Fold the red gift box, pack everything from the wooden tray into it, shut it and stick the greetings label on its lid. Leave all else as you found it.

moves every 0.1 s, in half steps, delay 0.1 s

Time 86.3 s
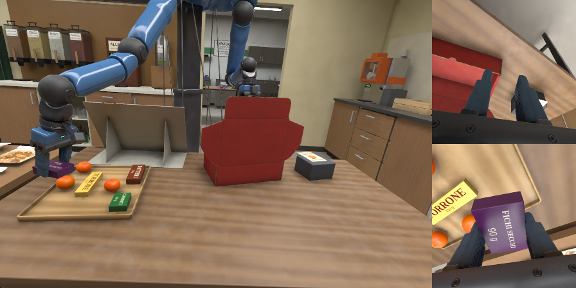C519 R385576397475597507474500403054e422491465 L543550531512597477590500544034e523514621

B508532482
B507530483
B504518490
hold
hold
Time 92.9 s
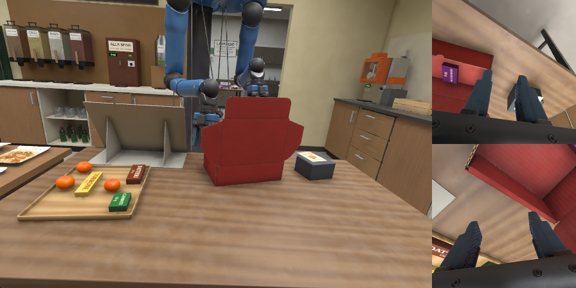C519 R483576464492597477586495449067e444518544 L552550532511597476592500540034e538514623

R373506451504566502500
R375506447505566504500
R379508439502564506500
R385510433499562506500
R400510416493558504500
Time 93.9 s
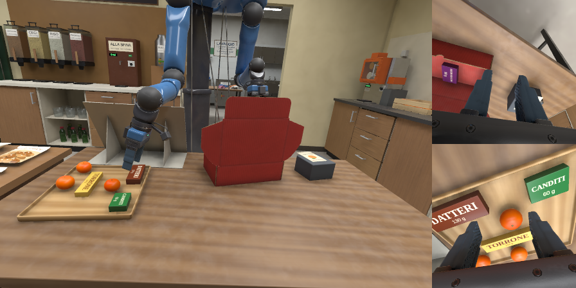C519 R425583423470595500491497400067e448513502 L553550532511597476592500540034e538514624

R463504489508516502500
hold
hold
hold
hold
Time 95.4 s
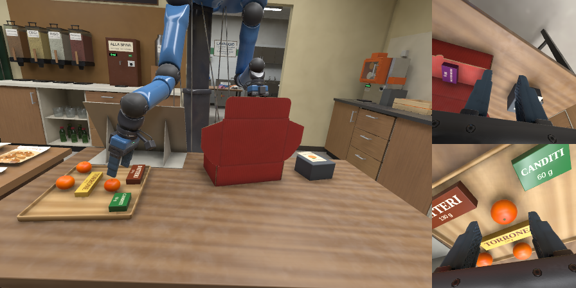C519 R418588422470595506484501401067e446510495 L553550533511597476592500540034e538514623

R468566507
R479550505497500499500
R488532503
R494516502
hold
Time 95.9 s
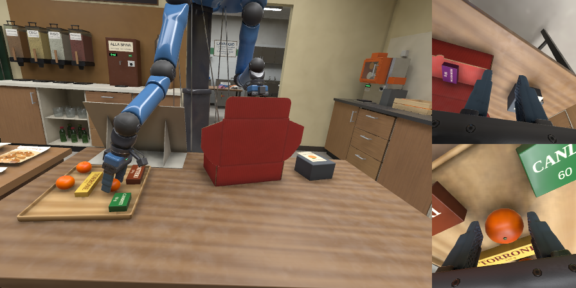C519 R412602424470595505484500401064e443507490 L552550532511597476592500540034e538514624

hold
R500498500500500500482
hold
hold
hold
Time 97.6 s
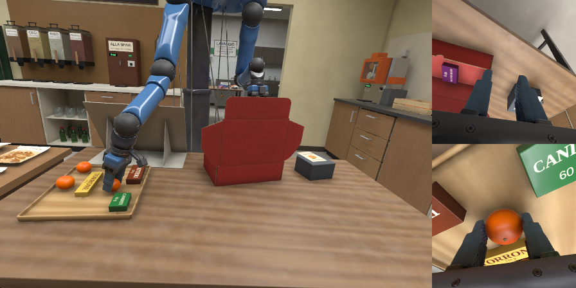C519 R412601423470595504484499401050e442507489 L553550532511597476592500540034e538514623

R500438490472494505500
R502432489476494504500
R512412482494492499500
R530394477514488495500
R564402484530478492500
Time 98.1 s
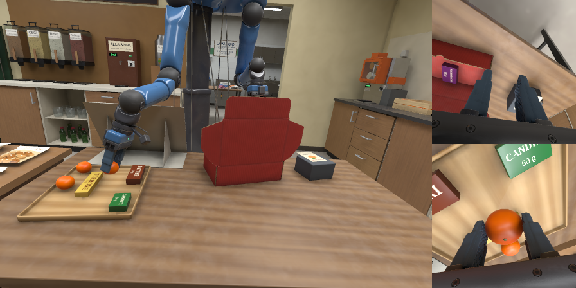C519 R414581420469594487491484402050e446514505 L553550533511596476592500540034e538514623

R595426501541468489500
R613450525532462490500
R621468546517456493500
R620480564507452496500
R616486571499450496500
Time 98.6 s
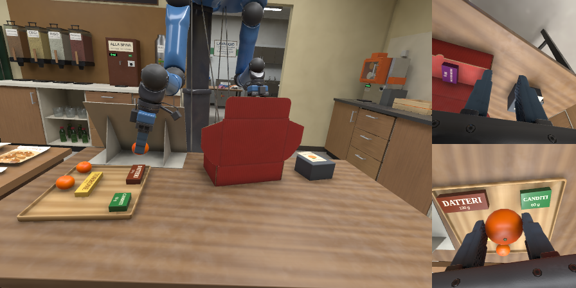C519 R444565427476597500529507404050e453514506 L553550532511597476592500540034e538514623

R614494573496448493500
R615502570494444494500
R617506566494442494500
R619506562494440494500
R625508556494436494500
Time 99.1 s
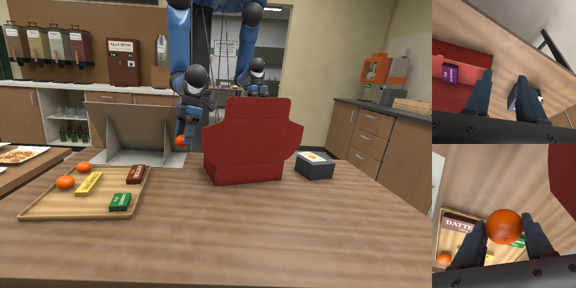C519 R476565445485597484573500432050e454519527 L552550532511597476592500540034e538514623

R630512553496436493500
R629516548496438493500
R631518544494440494500
R632522541494444494500
R632524539491448494500
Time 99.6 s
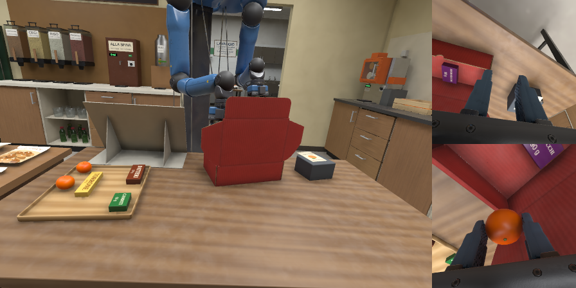C519 R511569458501597474598495482050e455519530 L552550533511597476592500540034e538514623

R632524539490452492500
R631526540490456492500
R629534538485464488500
R622548534484470487500
R587578521491478497500
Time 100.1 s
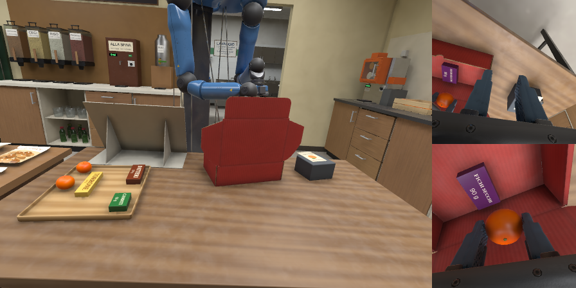C519 R545578467519592465597488519050e465517526 L553550533511597476592500540034e538514623

R549602508500484510500
R521592503507488517500
R504566502509492520500
R498544501507496514500
R498530501503498505514
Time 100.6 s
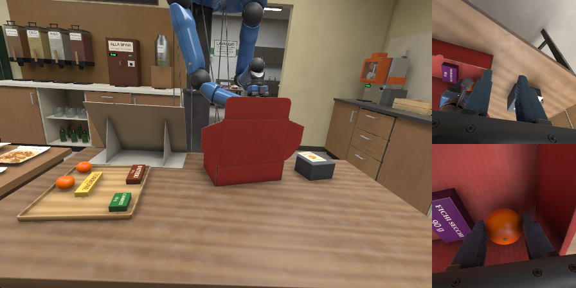C519 R551599468509595470596500529050e480513519 L553550532511597476592500540034e538514623

R497516502500500500500
hold
hold
hold
hold
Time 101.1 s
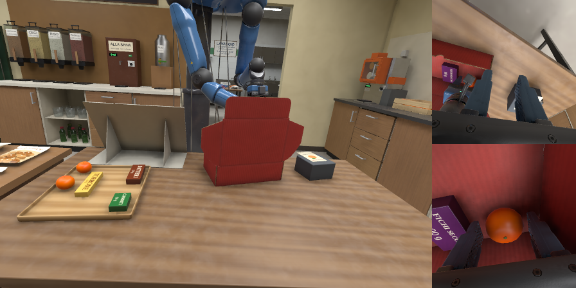C519 R551601468509595470596500529064e481512519 L552550533511597476592500540034e538514624

hold
hold
R500500500
R500494500
R498452501
R494404506501500502500
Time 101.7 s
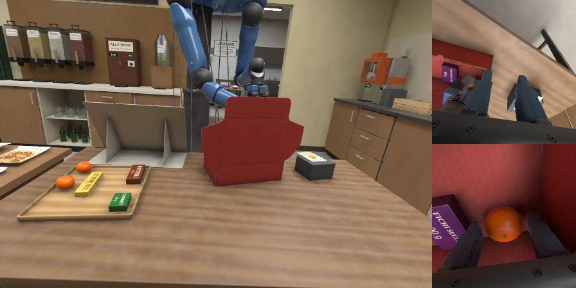C519 R551597468509595470596500529064e479513520 L553550532511597476592500540034e538514624

R486380512502500503500
R473376518503502505500
R447388514504502507500
R420406506504502507500
R396432493506504506500
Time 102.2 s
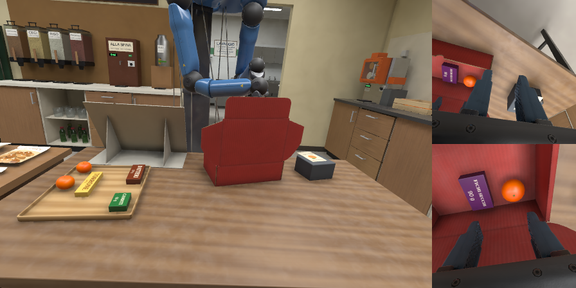C519 R540567471506596473596502528064e466517526 L553550533510597476592500540034e538514623

R382454478506504506500
R373472470505504504500
R372482464506504501500
R376488459504504499500
R378492455503504501500
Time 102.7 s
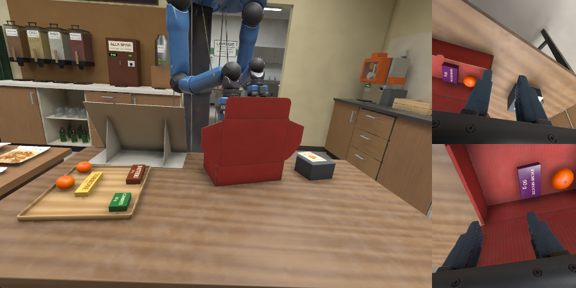C519 R510559464504597478597502525064e454519532 L552550532511597476592500540034e538514623

R377498450503506501500
R378502447502506499500
R380506444
R380510441499504498500
R384518439
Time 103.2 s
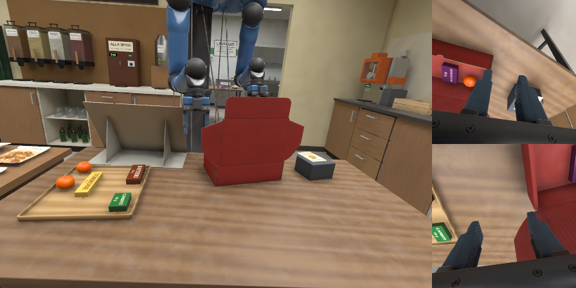C519 R477559450505598480598499522064e450519537 L553550533510597476592500540034e538514624

R385526437497504499500
R392536433496506501500
R401548429
R413560421496504501500
R422568417494504502500
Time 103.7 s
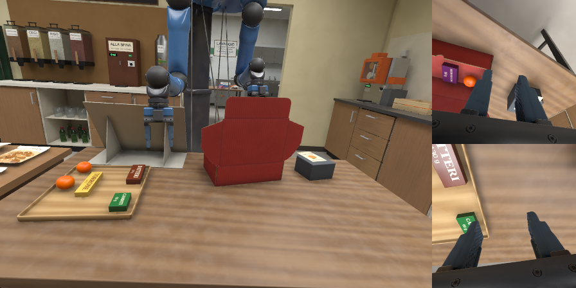C519 R447571430506597477598498518064e450518523 L553550533511597476592500540034e538514624

R421566418
R414558423497502502500
R421540444497504502500
R440520468
R466506485
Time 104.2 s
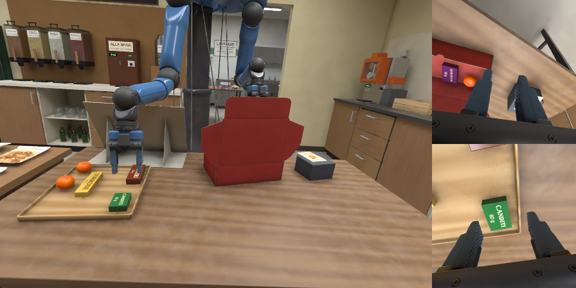C519 R427584413505597475599499516064e443513504 L552550532511597476592500540034e538514624

hold
hold
R500500500
R499502498
R502520484
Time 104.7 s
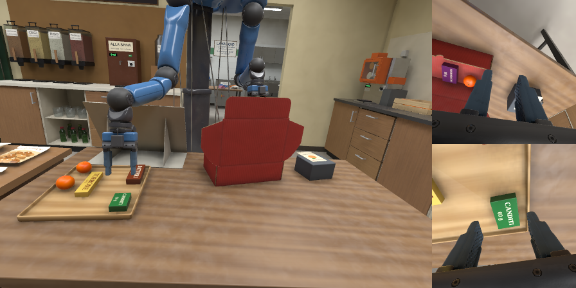C519 R425584412504597474599500516064e443513503 L553550533511597476592500540034e538514624

R504544466
R506560459
R506562462
R507550474
R503534486
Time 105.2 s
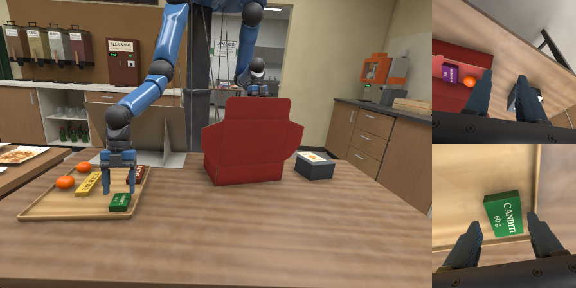C519 R427599403504597475599500516064e440505488 L552550532511597476592500540034e538514624

R502526496
R500522500
R500514500
hold
hold
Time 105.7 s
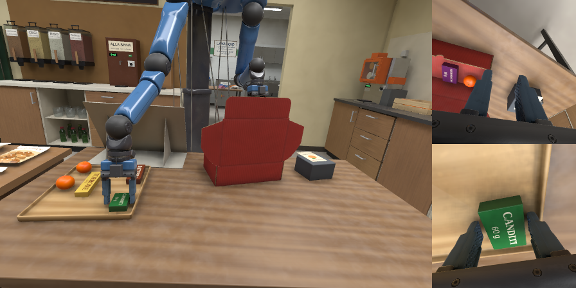C519 R427604403504597474599500515064e439501482 L552550533511597476592500540034e538514624

R501500502500500500480
hold
hold
hold
hold
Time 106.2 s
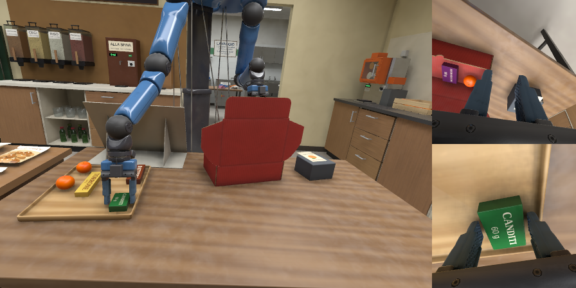C519 R427604403504597474599500516059e439501482 L553550533511597476592500540034e538514623

hold
hold
hold
hold
R500500500500500500490
hold
R498500501
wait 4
R501472504502500499500
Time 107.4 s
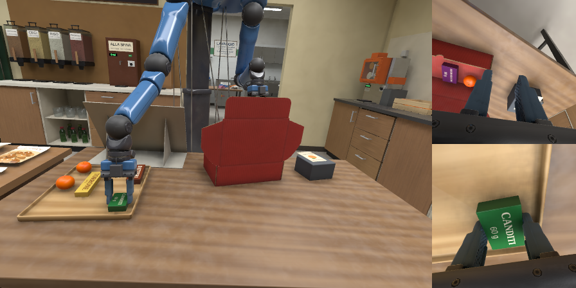C519 R427604403504597474599500516049e439502482 L553550532511597476592500540034e538514623

R498442508
R498430511503500501500
R498426523506500498500
R498416547514498495500
R509418574519498497500
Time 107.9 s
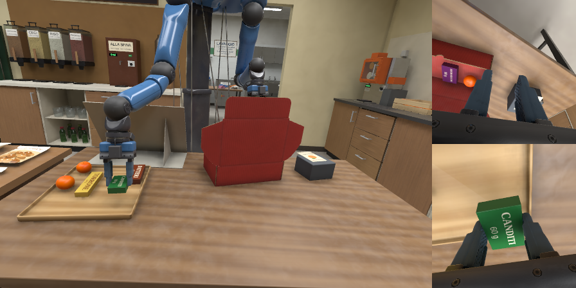C519 R426588407505597478599498516049e441509493 L553550533511597476592500540034e538514623

R535440592521498498500
R563466597518496498500
R586480592513496498500
R598486584508496502500
R601488579505496504500
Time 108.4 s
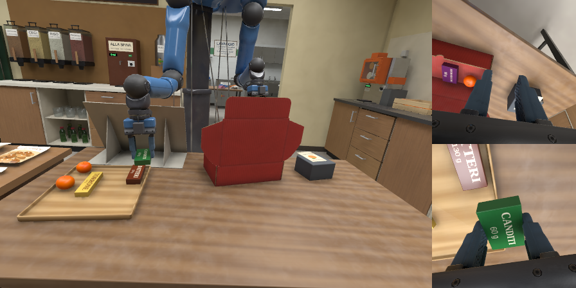C519 R444575433506600493598495518049e449517517 L553550533511597476592500540034e538514623

R604490575505496504500
R605492569503496505500
R605494567502496506500
R606494568499496506500
R608494567497494507500
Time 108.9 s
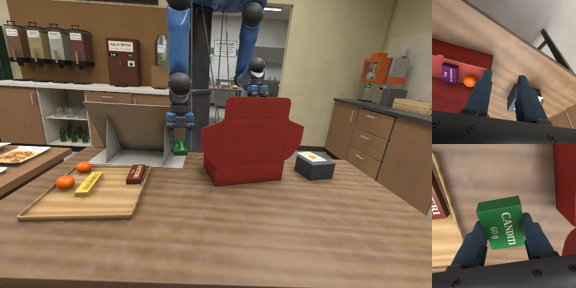C519 R472573452500600495598501521049e451519533 L552550532511597476592500540034e538514623

R609496564497494507500
R612498562496496505500
R611500558495496503500
R615502553494496502500
R620506545492496498500
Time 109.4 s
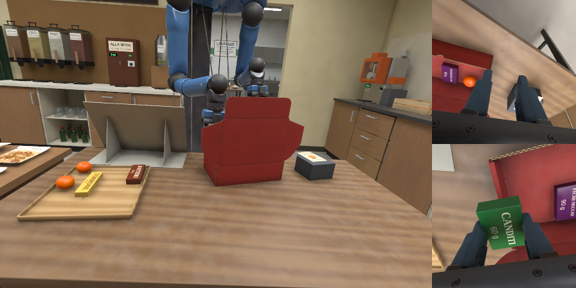C519 R498572467494599490597508525049e450519535 L553550533511597476592500540034e538514623

R621514529488496493500
R623526499485496486500
R609546475483496482500
R576576463486496483500
R543588464491496487500
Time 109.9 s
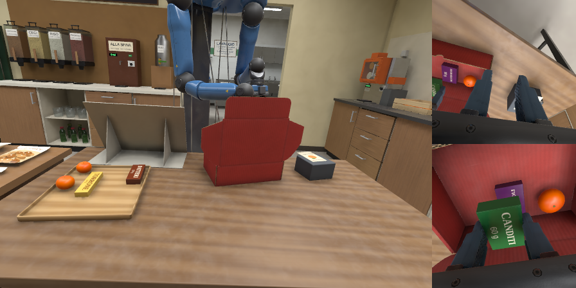C519 R529581469503597478596503527049e460518528 L553550533511597476592500540034e538514623

R518574476
R506552491498498497500
R502536499
R500524500499500498514
R500512500500500500513
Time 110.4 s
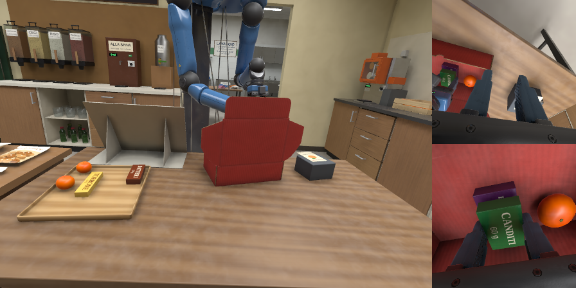C519 R532598464508596475596500529049e466517523 L552550533511597476592500540034e538514623

hold
hold
hold
hold
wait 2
R498446508497524485500
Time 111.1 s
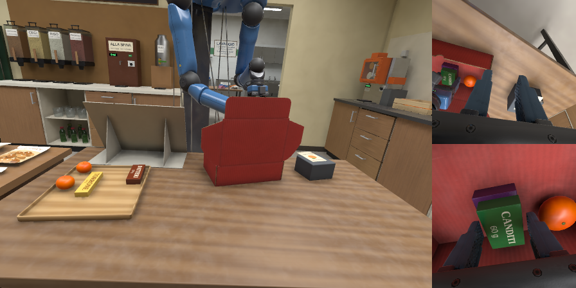C519 R532598464508597475596500529062e466517523 L553550533511597476592500540034e538514624

R492396517497548473500
R461396536503558479500
R425422550512564492500
R397456543516570502500
R381482525518574505500
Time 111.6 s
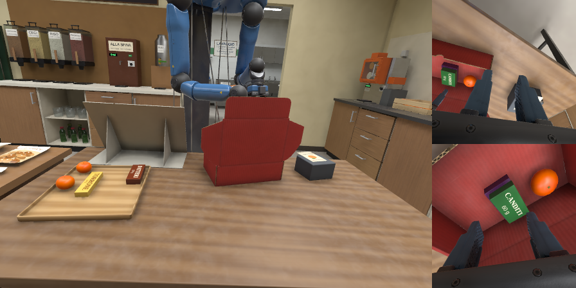C519 R521577473508596474597487481062e450519535 L552550533511597476592500540034e538514623

R378496505518578505500
R382500490514580503500
R388500481511582502500
R392500479508584502500
R395502477507584503500
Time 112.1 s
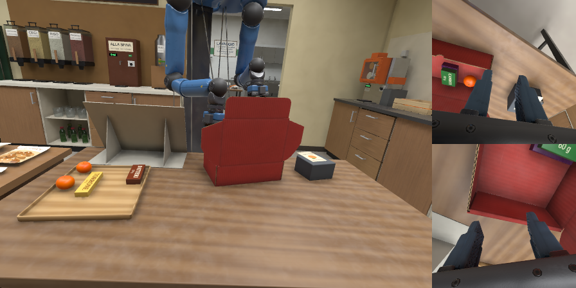C519 R490576472492599488558495419062e445518542 L553550532511597476592500540034e538514623

R396504478507582503500
R399506476507582503500
R400506473508584504500
R403506471506584506500
R406508467504582507500
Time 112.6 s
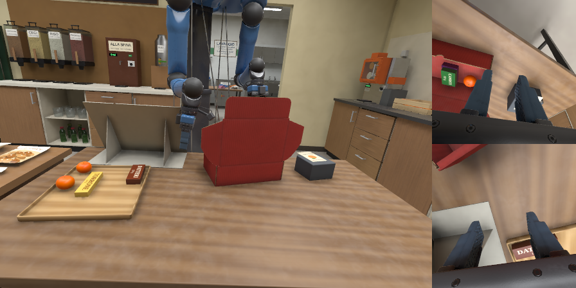C519 R463577465487599504484502401062e450519539 L553550533511597476592500540034e538514624

R410512452503582508500
R416514436500582510500
R422518420498582511500
R427522409498580511500
R429522427509574510500
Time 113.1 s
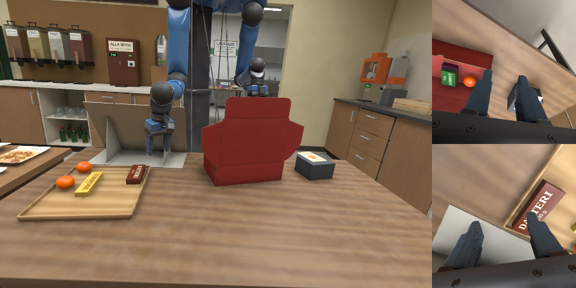C519 R442580451487598514425500434062e451518523 L553550533511596476592500540034e538514624

R430520453523566509500
R442516474529552507500
R459508489527534504500
R477502498518518502500
R493498500
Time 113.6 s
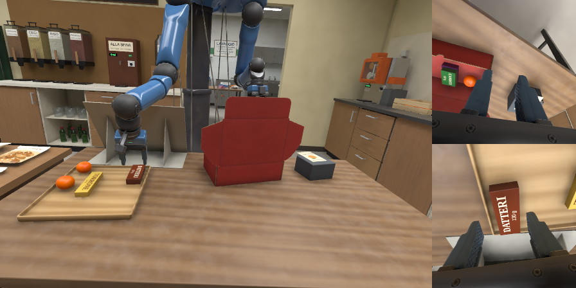C519 R426586439494592539401500483062e443508492 L552550532511597476592500540034e538514624

hold
hold
R499502506500500500500
R497522524
R496542544
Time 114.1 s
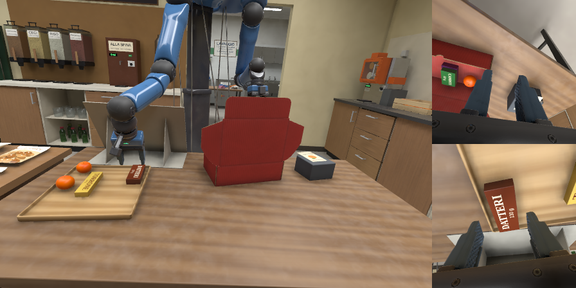C519 R425586440494591542401500486062e443507490 L553550533511597476592500540034e538514624

R496554551
R495554547
R498544533
R498530518
R492514506
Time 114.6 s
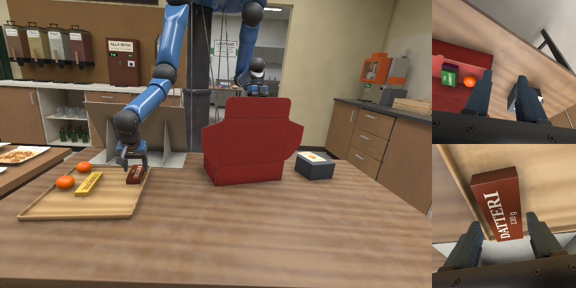C519 R424599452494591542401500486062e443510497 L552550533511597476592500540034e538514623

R487506499
R491510497
R497518499
R501512502
hold
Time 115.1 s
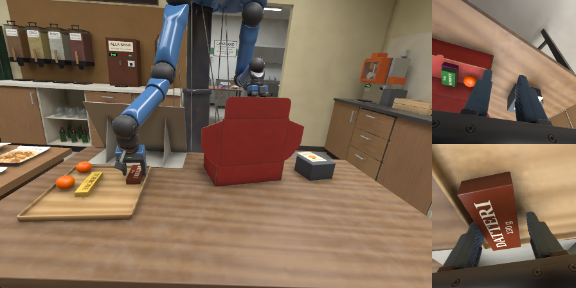C519 R422603452494591542401500486062e441509494 L552550532511597476592500540034e538514623

hold
R500500500500500500481
hold
hold
hold
hold
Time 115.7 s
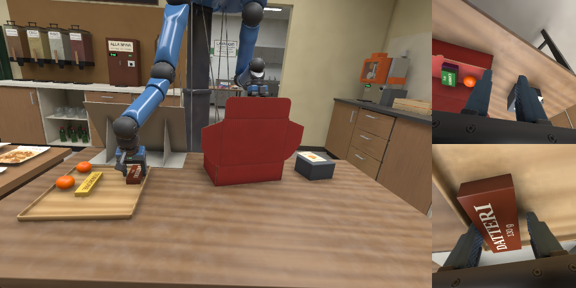C519 R422603452494591542401500486060e441509494 L552550532511597476592500540034e538514624

hold
hold
hold
R499470496
R498438489500500500490
R493416483
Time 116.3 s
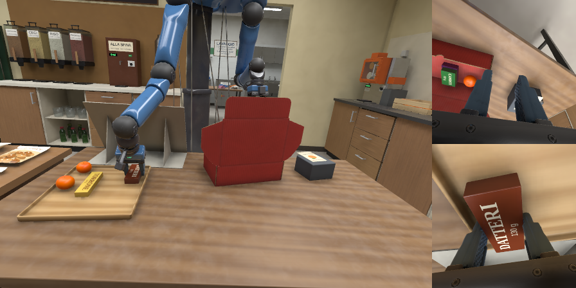C519 R422601451494591542401500486050e442510496 L552550532511597476592500540034e538514623

R492406477497498499500
R497420473481486501500
R504442473465472505500
R522456483457460505500
R554464497463442503500
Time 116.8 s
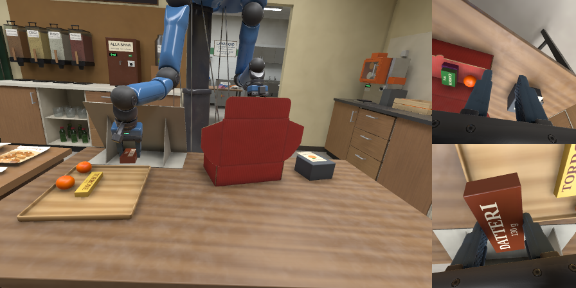C519 R422579444488597522404495472050e446516512 L552550532511597476592500540034e538514623

R578472512472428505500
R588480520477422506500
R592488522484422506500
R593492524487420506500
R592494525490420507500
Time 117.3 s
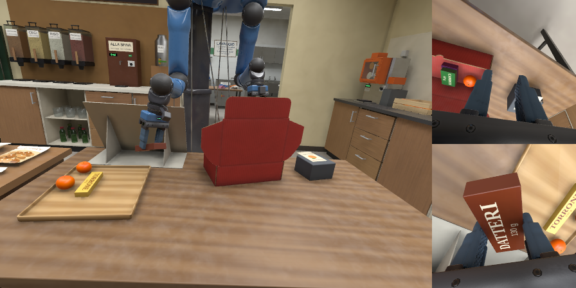C519 R444573448480597488444479420050e451519537 L553550533511597476592500540034e538514623

R590496526491420508500
R590496526491420508500
R593496527492420510500
R593496527492420510500
R593498527491420511500
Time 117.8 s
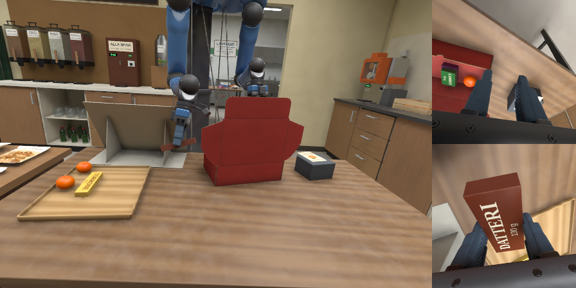C519 R466571455487594469508470405050e446518548 L552550533511597476592500540034e538514623

R593500527489420512500
R594502528489420512500
R597506529489420512500
R599510529487420513500
R598520528487420516500
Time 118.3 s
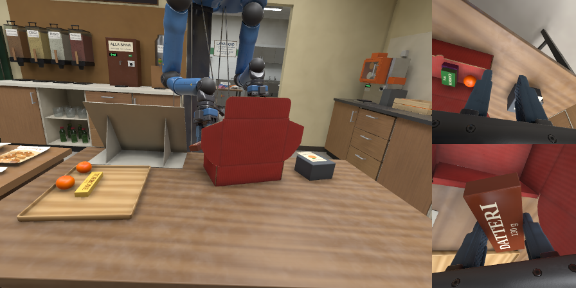C519 R491571462505590456574467441050e438516550 L552550532511597476592500540034e538514623

R594538526487422521500
R577566518491426526500
R543602503495432532500
R514614495499442534500
R499590496502458528500
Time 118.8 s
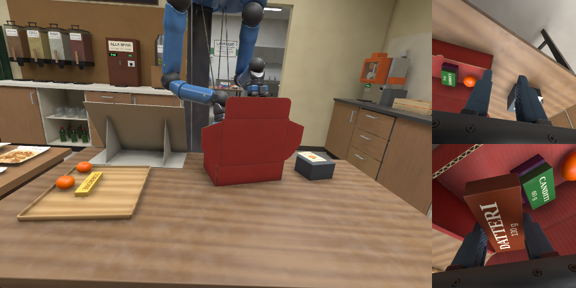C519 R512586467516588456599485507050e441518542 L553550533511597476592500540034e538514623

R497560499502474518500
R498540501501488509500
R501526502499498503514
R499512503500500500511
hold
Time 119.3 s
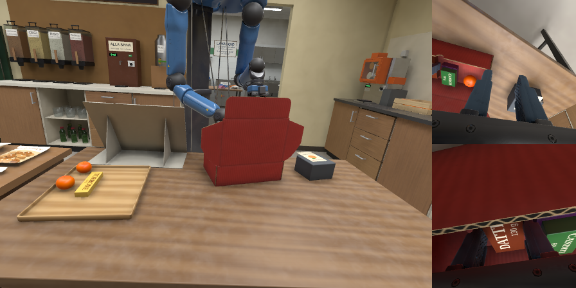C519 R512603467512591460596500529050e448519537 L553550532511597476592500540034e538514623

hold
hold
hold
hold
hold
R500446493
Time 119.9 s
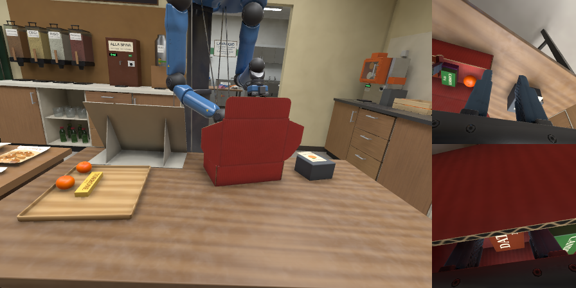C519 R512603467513591460596500529061e448519537 L553550533511597476592500540034e538514624

R502396484
R498384468503502501500
R485398450506504501500
R451430439508504502500
R416462436508502502493
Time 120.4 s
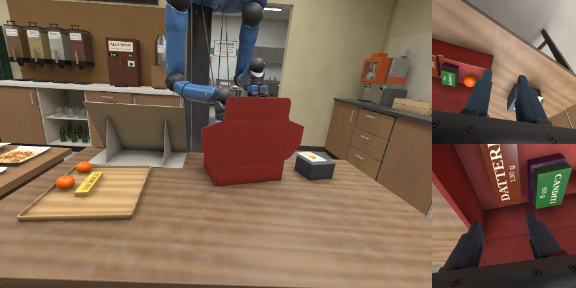C519 R508578457512592463596499527061e448519538 L553550533511597476592500540034e538514624

R393482445508504502500
R380492455507504503500
R378498462507504503500
R377498465509504503500
R377500467509504503500
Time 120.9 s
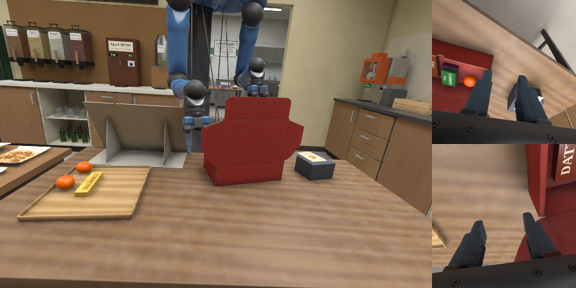C519 R477575444510595470597498525054e450519539 L552550533511596476592500540034e538514624

R377504467508504504500
R377504467508506504500
R376504470509506503500
R374506471509504503500
R374506474509504503500
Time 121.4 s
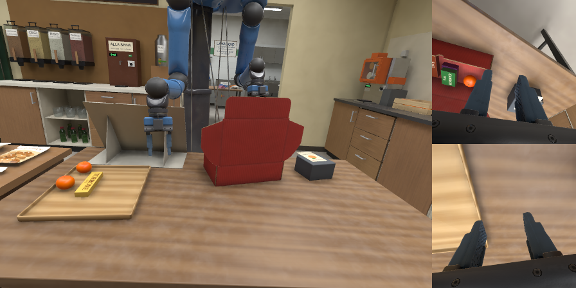C519 R443577436507597478598497521054e450519528 L553550532510597476592500540034e538514624

R373508480508504504500
R373510487509504506500
R375514505511504505500
R376516521509504503500
R376518521508506504500
